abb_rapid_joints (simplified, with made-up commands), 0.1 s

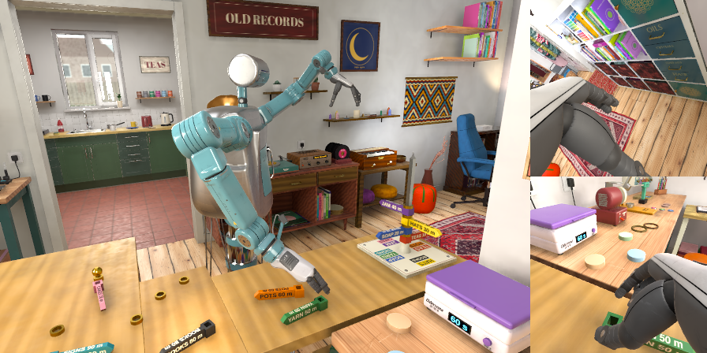R joints 24 104 -86 113 127 32 25, 317 -528 67, 49 37 -79, 61 -79 0, 30, tips 15 16 124, 15 78 125, 6 44 75. L joints 125 48 -77 101 87 -99 52, 468 229 495, 0 0 -100, -100 0 0, 96, tips 15 12 123, 21 -106 124, 4 -106 125. Torso joints 384. Base. Camera 278 -1252 559, -12 96 -26, 99 11 -3
T_ROB_R: MoveAbsJ [24.4,103.8,-85.5,112.8,127.5,32.2,24.7], v10, fine, tool0;
T_ROB_R: g_MoveTo 30.3;
T_ROB_R: Set_thumb [15.1,15.6,124.5];
T_ROB_R: Set_index [15.2,78.0,125.1];
T_ROB_R: Set_middle [6.4,43.9,74.7];
T_ROB_L: MoveAbsJ [124.8,47.7,-77.4,100.7,87.3,-98.6,52.4], v10, fine, tool0;
T_ROB_L: g_MoveTo 96.0;
T_ROB_L: Set_thumb [15.2,12.0,123.1];
T_ROB_L: Set_index [21.2,-105.7,124.2];
T_ROB_L: Set_middle [4.1,-106.2,125.3];
Set_torso [383.7];
Set_base [0.0,0.0,0.0];

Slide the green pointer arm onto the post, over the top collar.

T_ROB_R: MoveAbsJ [24.3,99.8,-85.9,108.3,125.8,32.1,26.3], v200, fine, tool0;
T_ROB_R: g_MoveTo 24.3;
T_ROB_R: Set_thumb [15.1,19.6,124.5];
T_ROB_R: Set_index [15.2,75.5,125.1];
T_ROB_R: Set_middle [6.4,43.9,73.7];
